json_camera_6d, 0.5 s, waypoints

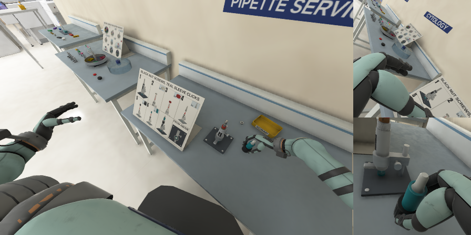R 350 149 587, -46 64 62, -20 -75 63, 28, tips 13 19 105, 18 58 105, 4 59 105. L -352 -21 413, 77 -45 46, 64 52 -56, 81, tips 13 10 103, 18 -89 104, 3 -89 105. Base. Camera 624, -3 -64 -77
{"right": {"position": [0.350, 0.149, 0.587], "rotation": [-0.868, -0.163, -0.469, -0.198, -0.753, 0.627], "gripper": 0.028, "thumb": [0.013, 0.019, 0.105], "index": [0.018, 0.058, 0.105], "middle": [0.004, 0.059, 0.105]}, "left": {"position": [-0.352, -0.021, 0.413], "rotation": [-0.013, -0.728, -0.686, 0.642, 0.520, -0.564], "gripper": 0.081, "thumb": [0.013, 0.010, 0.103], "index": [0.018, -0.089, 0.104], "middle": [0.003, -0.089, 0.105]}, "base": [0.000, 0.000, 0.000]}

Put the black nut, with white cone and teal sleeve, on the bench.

{"right": {"position": [0.352, 0.168, 0.611], "rotation": [-0.872, -0.167, -0.460, -0.186, -0.756, 0.627], "gripper": 0.013, "thumb": [0.014, 0.038, 0.100], "index": [0.017, 0.045, 0.102], "middle": [0.004, 0.053, 0.103]}, "left": {"position": [-0.352, -0.021, 0.413], "rotation": [-0.014, -0.727, -0.686, 0.642, 0.520, -0.564], "gripper": 0.081, "thumb": [0.013, 0.010, 0.103], "index": [0.018, -0.089, 0.104], "middle": [0.003, -0.089, 0.105]}, "base": [0.000, 0.000, 0.000]}
